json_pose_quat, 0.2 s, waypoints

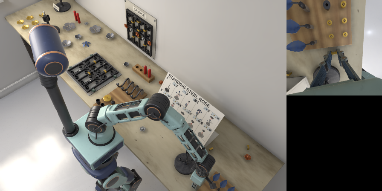R 250 -510 31, 0 1 -100, -99 -12 0, 22. Base. Camera -289 -684 1468, 41 45 -80, 73 -68 0
{"arm": {"position": [0.250, -0.510, 0.031], "rotation": [0.003, -0.750, 0.661, 0.002], "gripper": 0.022}, "base": [0.000, 0.000, 0.000]}

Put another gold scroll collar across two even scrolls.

{"arm": {"position": [0.248, -0.505, 0.047], "gripper": 0.000}}
